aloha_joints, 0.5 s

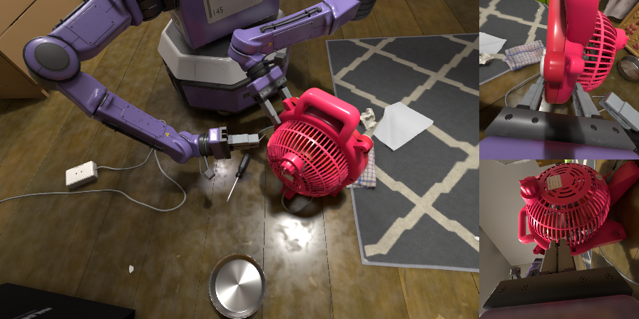R joints 97 62 34 108 74 -57 116, 477 -158 179, 46 89 0, -1 0 -100, 7. L joints 78 8 82 110 -17 131 62, 459 -46 202, 73 13 -67, 18 -98 1, 55. Torso joints 24. Camera 807 -334 720, -48 18 -86, 50 86 -10
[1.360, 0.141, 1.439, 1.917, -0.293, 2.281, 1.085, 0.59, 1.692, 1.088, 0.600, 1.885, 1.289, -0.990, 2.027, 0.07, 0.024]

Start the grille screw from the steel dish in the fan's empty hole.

[1.365, 0.135, 1.434, 1.912, -0.292, 2.288, 1.081, 0.17, 1.521, 0.971, 0.695, 1.864, 1.431, -0.988, 1.847, 0.00, 0.024]
